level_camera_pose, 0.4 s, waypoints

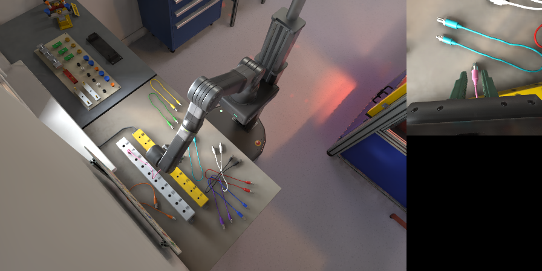R -67 1256 422, 38 88 28, 59 0 -81, 26. Base. Camera 1302, 4 92 40, 100 -5 0
R483814356538588528559500419026 B500500500

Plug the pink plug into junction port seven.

R484820356539587528559500419000
